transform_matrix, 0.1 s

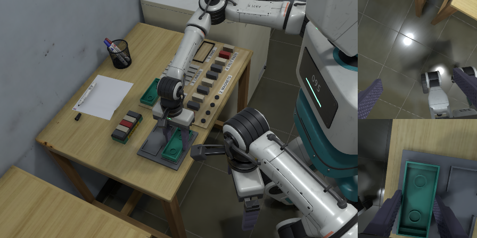R 512 -139 40, 3 6 -100, 82 -57 -1, 55. L 385 214 300, 0 0 -100, 0 -100 0, 128. Base. Camera 493 542 1036, 0 -62 -79, -99 13 -10
right matrix: 0.570 0.821 0.030 0.512 0.819 -0.571 0.063 -0.139 0.069 -0.012 -0.998 0.040; gripper: 0.055
left matrix: 1.000 0.001 0.000 0.385 0.001 -1.000 -0.001 0.214 0.000 0.001 -1.000 0.300; gripper: 0.128
base: 0.000 0.000 0.000

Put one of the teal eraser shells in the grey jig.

right matrix: 0.570 0.821 0.028 0.512 0.819 -0.571 0.062 -0.139 0.068 -0.012 -0.998 0.036; gripper: 0.052
left matrix: 1.000 0.001 0.000 0.385 0.001 -1.000 -0.001 0.214 0.000 0.001 -1.000 0.299
